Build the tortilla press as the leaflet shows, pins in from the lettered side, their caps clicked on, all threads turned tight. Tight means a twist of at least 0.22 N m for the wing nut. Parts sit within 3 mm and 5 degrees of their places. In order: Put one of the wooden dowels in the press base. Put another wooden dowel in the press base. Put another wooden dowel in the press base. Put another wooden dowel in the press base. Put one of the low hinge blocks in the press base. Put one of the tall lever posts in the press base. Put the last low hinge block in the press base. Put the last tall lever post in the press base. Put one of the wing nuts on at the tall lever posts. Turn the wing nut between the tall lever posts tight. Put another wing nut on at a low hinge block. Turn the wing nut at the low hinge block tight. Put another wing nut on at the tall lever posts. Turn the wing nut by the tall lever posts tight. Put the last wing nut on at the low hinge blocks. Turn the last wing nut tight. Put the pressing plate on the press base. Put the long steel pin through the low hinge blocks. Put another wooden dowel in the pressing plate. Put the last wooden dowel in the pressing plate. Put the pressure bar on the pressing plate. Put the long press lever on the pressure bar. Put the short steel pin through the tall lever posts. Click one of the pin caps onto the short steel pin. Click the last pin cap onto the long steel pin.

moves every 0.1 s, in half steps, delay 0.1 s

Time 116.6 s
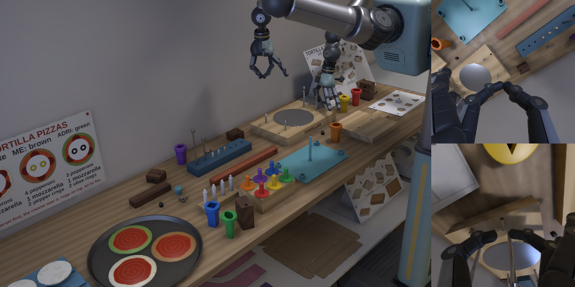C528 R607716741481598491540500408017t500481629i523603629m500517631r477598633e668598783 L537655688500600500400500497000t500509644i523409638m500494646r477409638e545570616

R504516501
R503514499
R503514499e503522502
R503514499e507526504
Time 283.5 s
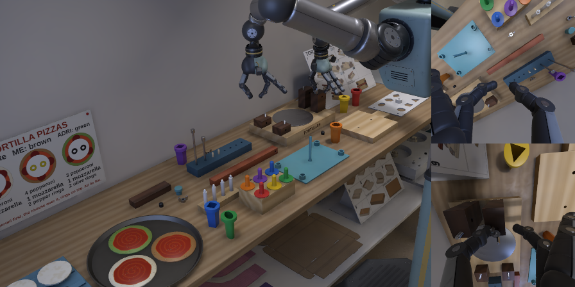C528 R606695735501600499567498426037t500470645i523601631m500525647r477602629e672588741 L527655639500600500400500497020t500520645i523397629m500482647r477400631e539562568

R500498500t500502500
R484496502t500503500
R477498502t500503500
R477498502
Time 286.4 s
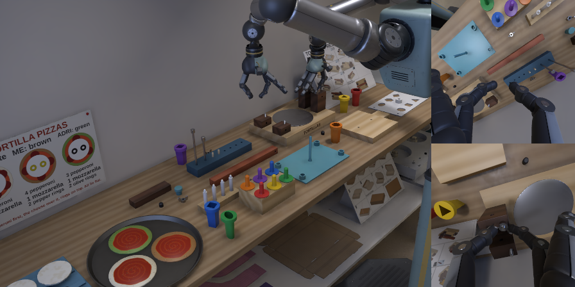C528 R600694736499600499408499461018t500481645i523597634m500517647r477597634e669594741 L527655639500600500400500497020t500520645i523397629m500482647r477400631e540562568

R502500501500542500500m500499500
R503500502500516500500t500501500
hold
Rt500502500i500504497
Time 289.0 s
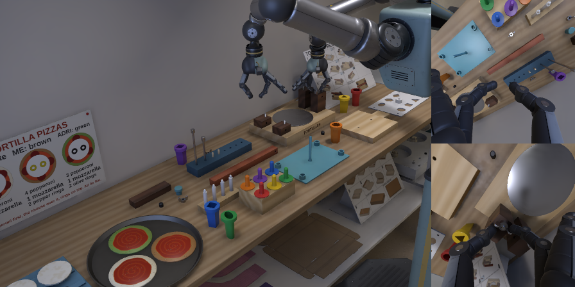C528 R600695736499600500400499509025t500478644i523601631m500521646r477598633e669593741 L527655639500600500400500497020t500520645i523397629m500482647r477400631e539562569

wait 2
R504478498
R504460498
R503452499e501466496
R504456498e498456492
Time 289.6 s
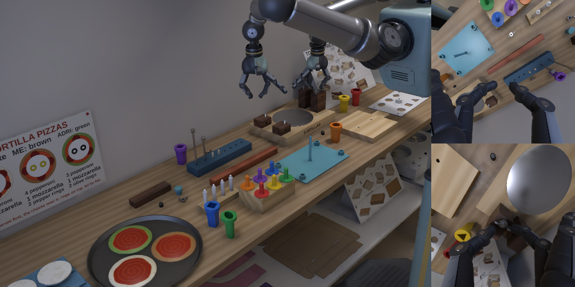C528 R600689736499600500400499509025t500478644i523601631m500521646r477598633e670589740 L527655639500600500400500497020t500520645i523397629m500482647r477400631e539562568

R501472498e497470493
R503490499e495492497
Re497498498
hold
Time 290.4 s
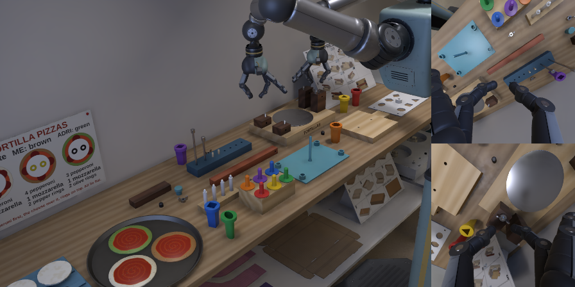C528 R600684736499600500400499509025t500478644i523601631m500521646r477598633e669585740 L526655639500600500400500497020t500520645i523397629m500482647r477400631e539562569

B522502502
B519502502
R498500503500500500500
R506494494
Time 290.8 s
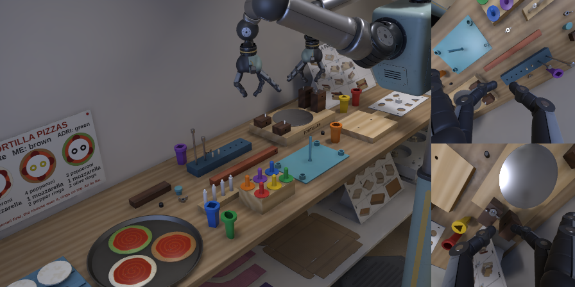C528 R592685742499600500400499508025t500478644i523601631m500521646r477598633e663585745 L519656645501600499400501496020t500520645i523397629m500482647r477400631e534562574

hold
hold
hold
hold
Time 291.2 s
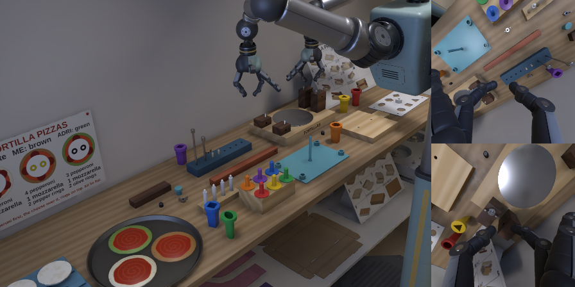C528 R595683740498600501400498508025t500478644i523601631m500521646r477598633e664584745 L522655642500600500400500496020t500520645i523397629m500482647r477400631e534562573

R496506507
hold
hold
hold
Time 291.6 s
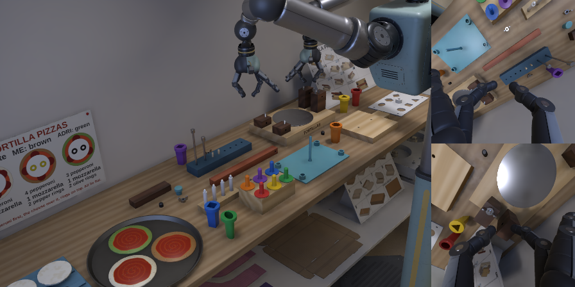C528 R593685741499600500400499508025t500478644i523601631m500521646r477598633e664584745 L520656644501600500400501496020t500520645i523397629m500482647r477400631e534562573

R517478500500492500500 L493490486
R528462509500482500500 L474492475
R546456517500464500500 L452516460
R566458523498446499500 L438542446e484548470
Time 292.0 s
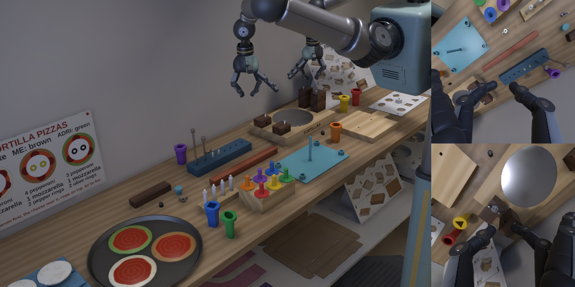C528 R597679742498600500400498499025t500478644i523601631m500521646r477598633e670580746 L517655640500600500400500496020t500520645i523397629m500482647r477400631e534564569

R577460525498438499500 L433556438e481566468
R578462524500438500500 L437558440499496502500e485560473
R580462525501438498500 L442554444499482502500e489550481
R581462526499438497500 L447548450500466500500e490546486
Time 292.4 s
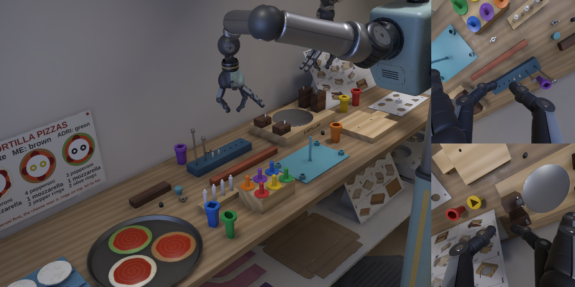C528 R613671748498600500411498454025t500478644i523601631m500521646r477598633e687573748 L502667628501600500400501494020t500520645i523397629m500482647r477400631e531577562

R581466526499438497500 L454544457500450500500e492540490
R579466527500436500500 L458542462500440500500e493538493
R579466527498436499500 L460538463500438500500e494536494
R580466525499438497500 L461538461501438498500
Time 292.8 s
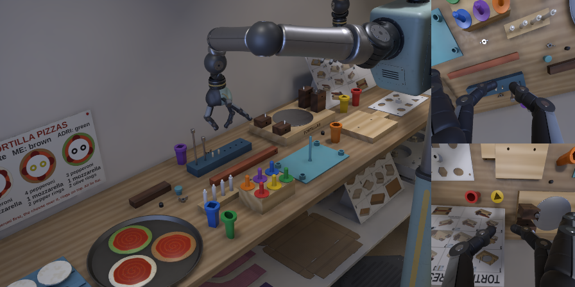C528 R632662754499600499447499415025t500478644i523601631m500521646r477598633e704569747 L490678618502600500413502451020t500520645i523397629m500482647r477400631e529586559

R580466525501438498500e565486486 L458538462503436499500
R575464524500440500500 L458540462503436499500e496530499
R563464521500460500500 L459540460502436501500
R549468514501482498500 L461540461502438501500
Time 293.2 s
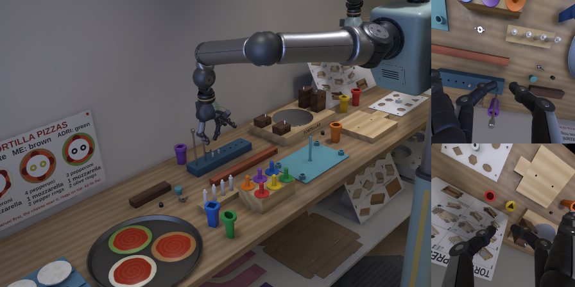C528 R646656759499600499482499402025t500478644i523601631m500521646r477598633e719568744 L482686610503600503441504420020t500520645i523397629m500482647r477400631e529592558

R529480507 L460538463503438499500
L458542462503436499500
L458542462502436501500
L461540461502438501500
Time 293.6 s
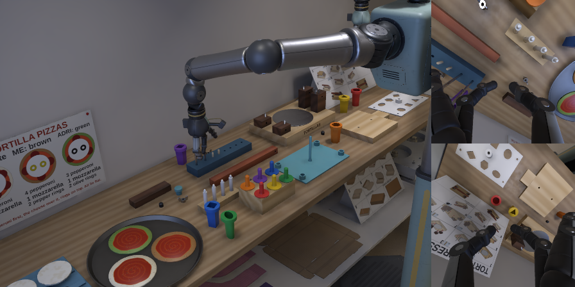C528 R651652761500600500486500401025t500478644i523601631m500521646r477598633e722568743 L472696603501600505485505401020t500520645i523397629m500482647r477400631e528597559

L463540463503438502500
L463540463503438502500
L461540464502438501500
L461542464502438501500
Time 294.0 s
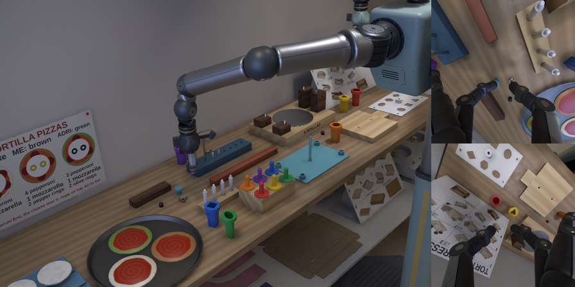C528 R651652761500600500486500401025t500478644i523601631m500521646r477598633e721568743 L463705595499600506532506405020t500520645i523397629m500482647r477400631e527603563

L461548464501448503500
L463550465501462503500
L474544475501478503500
L488534485
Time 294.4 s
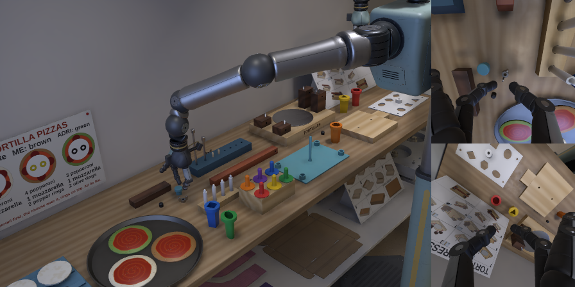C528 R651652761500600500486500401025t500478644i523601631m500521646r477598633e721568743 L454717587496600505563507423020t500520645i523397629m500482647r477400631e525612571

L499520494
L501508498
hold
hold
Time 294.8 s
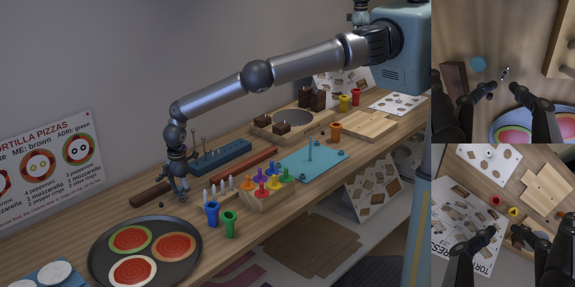C528 R651652761500600500486500401025t500478644i523601631m500521646r477598633e721568743 L453721586495600506564507423020t500520645i523397629m500482647r477400631e525615573

hold
hold
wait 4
L504498501
L506496502
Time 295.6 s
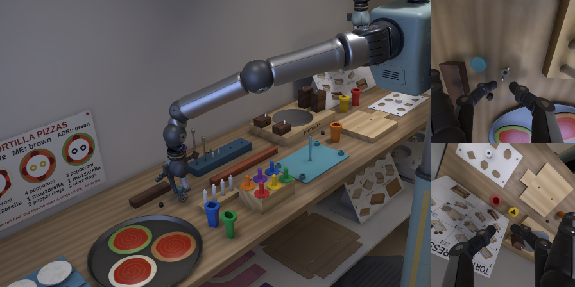C528 R651652761500600500486500401025t500478644i523601631m500521646r477598633e721568743 L453721586495600505563507423020t500520645i523397629m500482647r477400631e525615573

R503500499
hold
hold
L502504501500508500500
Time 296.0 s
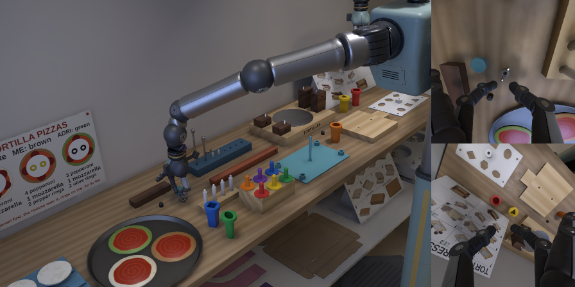C528 R651653761500600500486500401025t500478644i523601631m500521646r477598633e721568743 L453721586495600505564507423020t500520645i523397629m500482647r477400631e525614573

L498512503500514500500
L498518503502510501500
L502518501
L504516501500502500500
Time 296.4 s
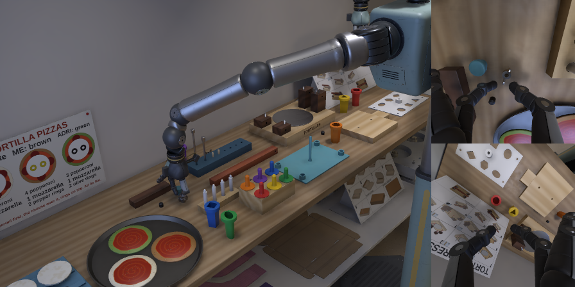C528 R651653761500600500486500401025t500478644i523601631m500521646r477598633e721568743 L452725587495600506558508419020t500520645i523397629m500482647r477400631e525618576

L503514499
L504508498
hold
hold
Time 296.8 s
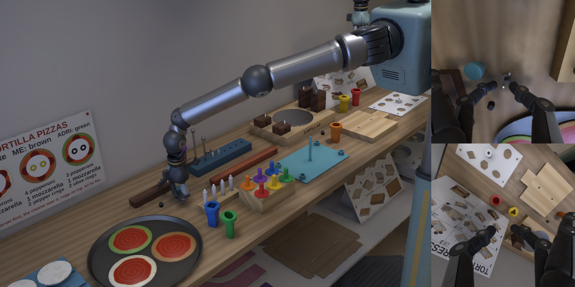C528 R651653761500600500486500401025t500478644i523601631m500521646r477598633e721568743 L453727587496600506558508419020t500520645i523397629m500482647r477400631e525620578

hold
Lt500497500m500504500r500498498
Lt500496500m500506500
Lt500496500
Lt500496500m500506499
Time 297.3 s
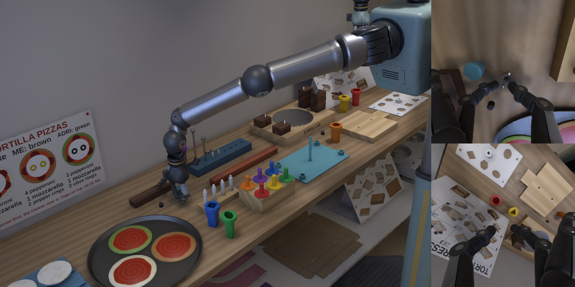C528 R651653761500600500486500401025t500478644i523601631m500521646r477598633e721568743 L453727587496600506558508419013t500517645i523397629m500487647r477400632e525620578

Lt500496500m500506499
Lt500496500m500505500
Lt500496500m500504500
Lt500496500m500505500
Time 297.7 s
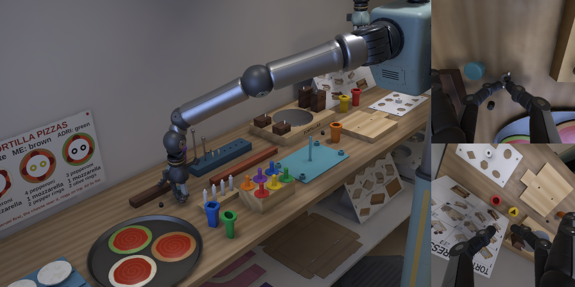C528 R651653761500600500486500401025t500478644i523601631m500521646r477598633e721568743 L453727587496600506558508419003t500513645i523397629m500492647r477400632e525620578

L504498501t500495500
Lt500499500m500501500
Lt500495497i500502502m500509495r500498498
Lt500490495i500506505m500517491r500501501
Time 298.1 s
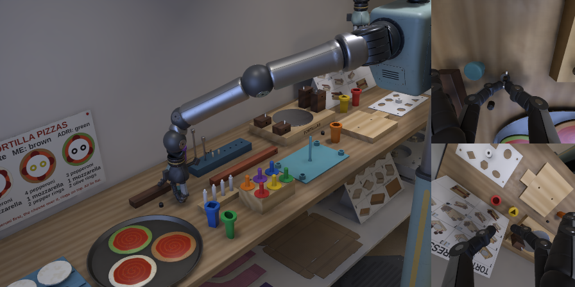C528 R651653761500600500486500401025t500478644i523601631m500521646r477598633e721568743 L453727587496600506558508419000t500511645i523398629m500493647r477401632e525620578

L503498499t500486493m500522488r500505504
Li500506505r500506505
L503492499i500506505r500506505
L503486499i500507505r500505504
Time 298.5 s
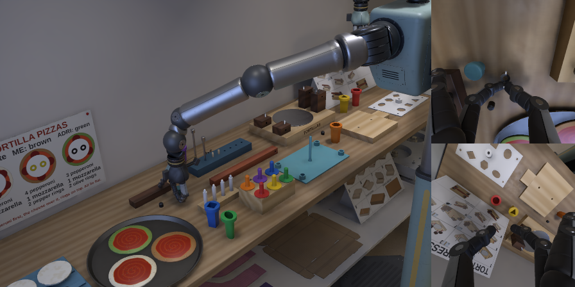C528 R651653761500600500486500401025t500478644i523601631m500521646r477598633e721568743 L452727587496600506558508419000t500510644i523404635m500495646r477406637e525620578

L504478498i500507505r500504503
L506470499i500507504
L506470499i500507504r500502501
L503478499
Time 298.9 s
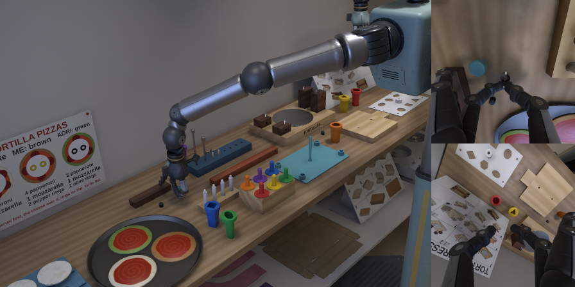C528 R651653761500600500486500401025t500478644i523601631m500521646r477598633e721568743 L453722587495600506558508419000t500510644i523413641m500495646r477411640e525616575

L503488499i500506503
Li500505503r500503502
hold
Li500504501m500520489r500504502
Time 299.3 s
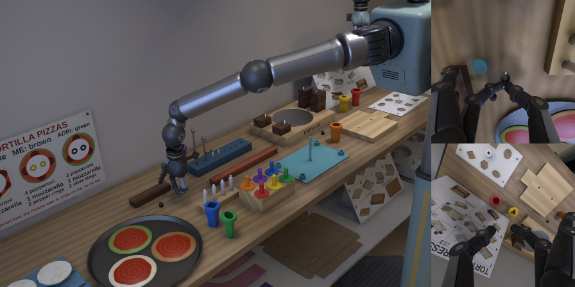C528 R651653761500600500486500401025t500478644i523601631m500521646r477598633e721568743 L452721587496600506558508419000t500510644i523419644m500495646r477413641e525615575

Li500501500r500501500
Li500501500r500501500
L504496501i500501500r500503501
hold
Lr500505502
L503482499r500505502
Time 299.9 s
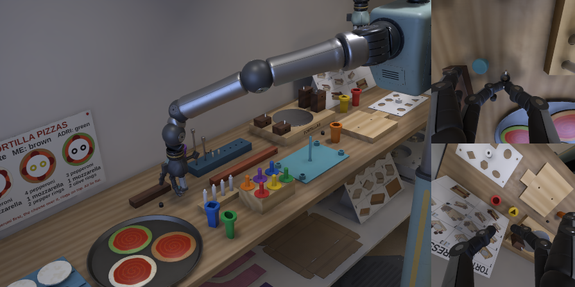C528 R651653761500600500486500401025t500478644i523601631m500521646r477598633e721568743 L452721587496600506558508419000t500510644i523422645m500495646r477419644e525615575

L503454499
L506426502
L512404508
L520396521
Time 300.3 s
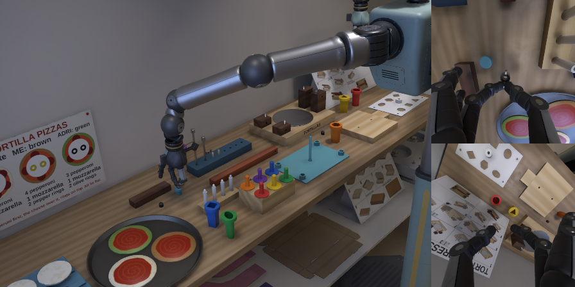C528 R651653761500600500486500401025t500478644i523601631m500521646r477598633e721568743 L453707588495600506558508419000t500510644i523422645m500495646r477422645e525606568

L529402539e506446473
L540420559501498498500
R502500501 L551440575
L557458587
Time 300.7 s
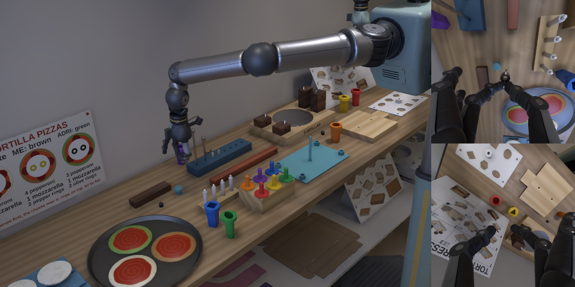C528 R651653761500600500486500401025t500478644i523601631m500521646r477598633e721567743 L461689599495600507558508419000t500510644i523422645m500495646r477422645e527597561

L559472591498502499500
L561480592500506500500
L561486592501514498500e493488529
L563492593501518498500e490486539
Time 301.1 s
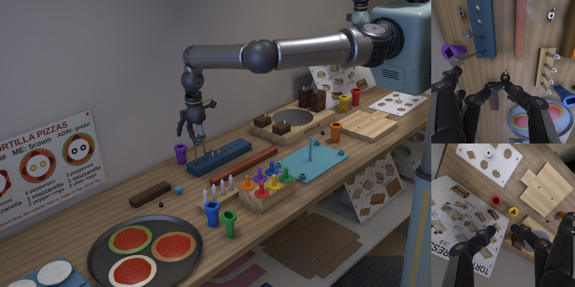C528 R650653761500600500486500401025t500478644i523601631m500521646r477598633e721567743 L475685622496600506553508415000t500510644i523423645m500495646r477422645e527595564

L563494596500520500500
L563496593500520500500
L563500593501522498500
L564502594501522498500
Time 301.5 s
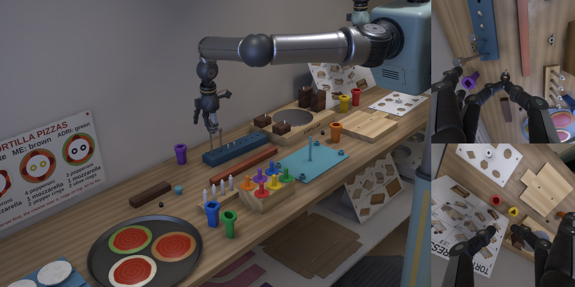C528 R650653761500600500486500401025t500478644i523601631m500521646r477598633e721567743 L485684639496600506542507410000t500510644i523424645m500495646r477422645e525594573

L569504598502524497500e493490568
L565508597500522500500
L562502595500520500500t500489495m500518491
L561504592500520500500
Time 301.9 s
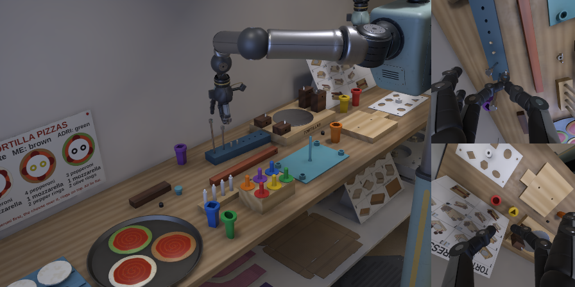C528 R651653761500600500486500401025t500478644i523601631m500521646r477598633e721568743 L499686660498600508527508404000t500510644i523422645m500495646r477422645e523592587

L560506589500520500500
L559508588500520500500
L559508591500520500500e515498592
L559510591502520501500
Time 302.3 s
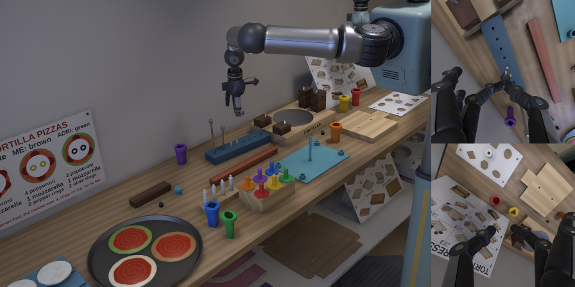C528 R651653761500600500486500401025t500478644i523601631m500521646r477598633e721568743 L512688680500600507512507401000t500510644i523422645m500495646r477422645e525593606

L559510591502520501500
L560512589501518498500
L558512590501518498500
L557518587500516500500
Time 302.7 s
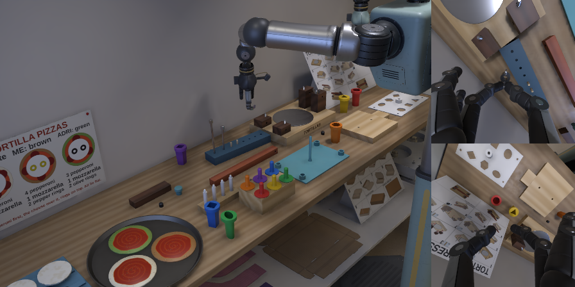C528 R651653761500600500486500401025t500478644i523601631m500521646r477598633e721567743 L525691700501600507498508400000t500510644i523422645m500495646r477422645e531595625

L557524584502510501500e549516591
L548528569502506501500
L528530541
L511528512t500487494m500520489
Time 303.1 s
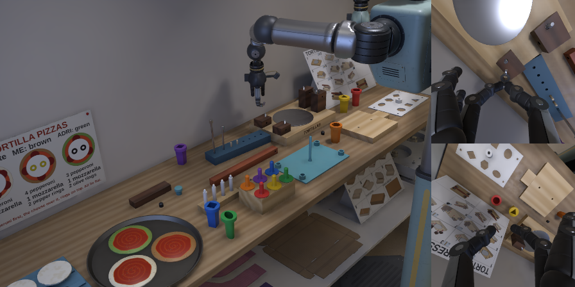C528 R651653761500600500486500401025t500478644i523601631m500521646r477598633e721567743 L535697715501600507493507401000t500510644i523422645m500495646r477422645e541599640

R499496494500500500500 L502514501
L498506496
hold
hold
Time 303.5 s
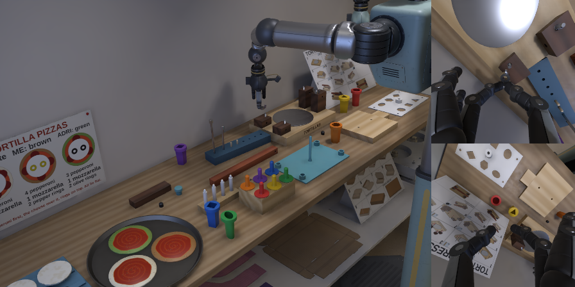C528 R651653761500600500486500401025t500478644i523601631m500521646r477598633e721567743 L535700716501600508493508401000t500510644i523422645m500495646r477422645e541601641

R501498498 L502498497
hold
hold
hold
hold
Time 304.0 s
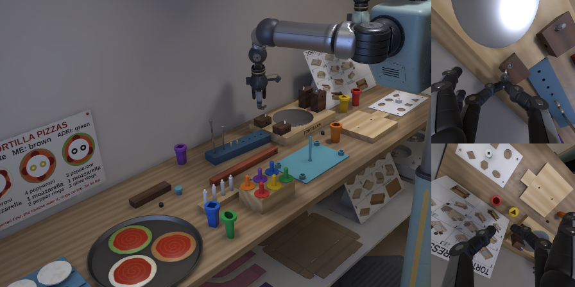C528 R651653761500600500486500401025t500478644i523601631m500521646r477598633e721567743 L535700716501600508493508401000t500510644i523422645m500495646r477422645e541601641

hold
L499500494
L497500493
hold
